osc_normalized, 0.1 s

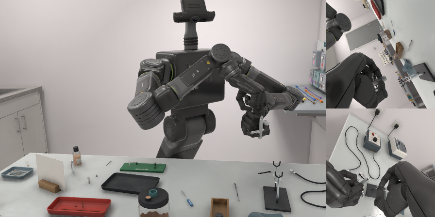R 437 -78 234, 5 3 -100, 90 43 6, 0, tips 17 36 106, 19 53 108, 7 44 69, -10 41 60, -21 40 55. L 446 -44 150, 90 -33 -29, 34 94 0, 0, tips 18 -35 106, 19 -55 108, 7 -45 62, -11 -43 55, -23 -42 51. Base. Camera 1106 -824 502, -83 50 -24, 52 85 -4

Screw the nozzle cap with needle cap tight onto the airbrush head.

[0.005, 0.040, 0.006, 0.003, 0.000, 0.035, 0.99, 0.000, 0.000, 0.000, 0.000, 0.000, 0.000, 0.000, 0.000, 0.000, 0.000, 0.000, 0.000, 0.000, 0.000, 0.000, 0.000, 0.000, 0.000, 0.000, 0.000, 0.000, 1.00, 0.000, 0.000, 0.000, 0.000, 0.000, 0.000, 0.000, 0.000, 0.000, 0.000, 0.000, 0.000, 0.000, 0.000, 0.000, 0.000, 0.000, 0.000]
